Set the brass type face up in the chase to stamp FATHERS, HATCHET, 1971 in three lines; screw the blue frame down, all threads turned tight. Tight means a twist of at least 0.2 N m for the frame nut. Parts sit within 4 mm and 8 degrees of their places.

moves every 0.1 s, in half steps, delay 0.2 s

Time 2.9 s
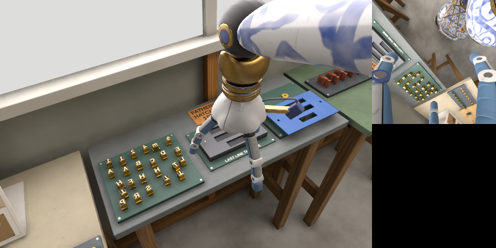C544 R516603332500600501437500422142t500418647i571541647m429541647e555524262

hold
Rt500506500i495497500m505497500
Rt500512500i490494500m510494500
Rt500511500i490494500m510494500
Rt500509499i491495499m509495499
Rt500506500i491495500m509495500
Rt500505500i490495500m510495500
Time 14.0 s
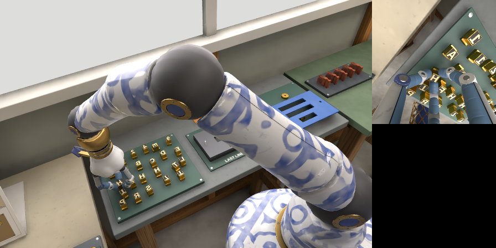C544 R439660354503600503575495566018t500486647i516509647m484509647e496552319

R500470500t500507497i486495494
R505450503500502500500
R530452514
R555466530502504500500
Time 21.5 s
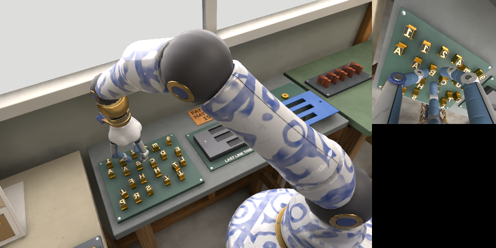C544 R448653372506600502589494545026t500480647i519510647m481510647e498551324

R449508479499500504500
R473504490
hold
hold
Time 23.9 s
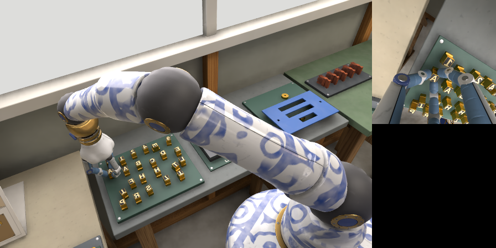C544 R431660365505600502589495545016t500486646i515507647m485508647e488562323

R506450501i487495494m513494494
R529452510502500500500
R557466522
R581480531504500501500
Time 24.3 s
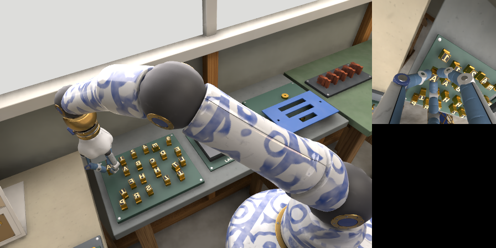C544 R431653365505600502589495545015t500486646i514507647m485507647e490560322

R597488535
R605494536504500501500
R606496539504500501500
R604498538504500501500
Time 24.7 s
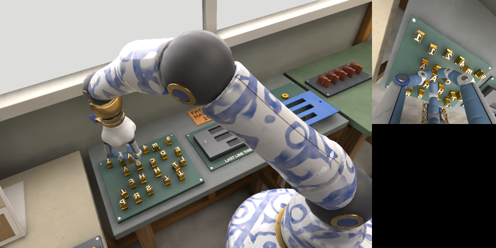C544 R446650371504600505589495545015t500486646i514507647m485507647e499549322

R604498538504500501500
R604498538504500501500
R604498538
R604500538504500499500
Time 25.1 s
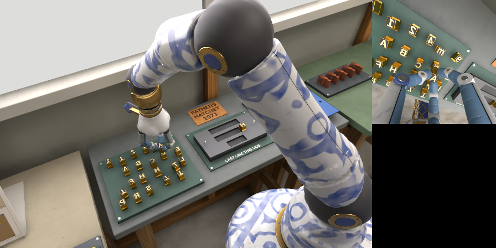C544 R471650381502600508589495545015t500486646i514507647m485508647e510540324

R602500538504500501500
R602498538504500501500i486495493m514495493
R604498538504500501500
R604500538504500501500
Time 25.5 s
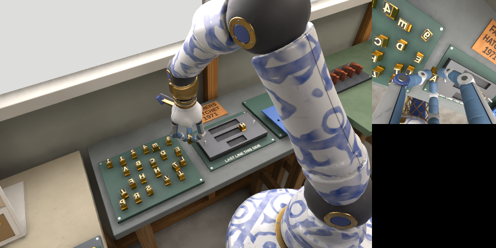C544 R494650389500599510589495545015t500486646i514507647m485508647e521535328

R604500538504500501500
R602502538504500499500
R599502537504500499500
R582504529
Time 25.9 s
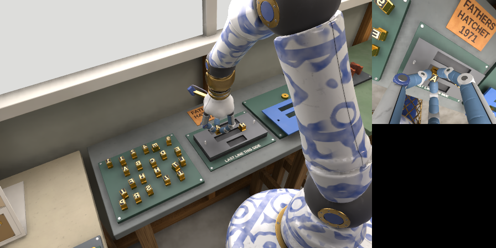C544 R516650397499599513589495545015t500487646i514507647m485508647e530531332

R557504520502500500500
R527502510
hold
R500500500
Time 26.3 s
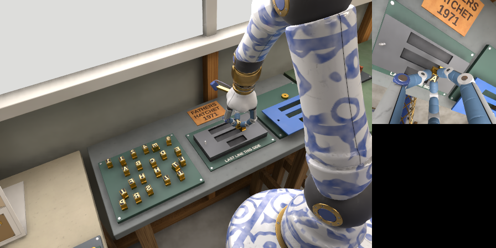C544 R530650403499599515589494545015t500487646i514507647m485508647e536531336

Rt500507497i486496494
R500502500
R500512502502502498500
R497522504503504496500
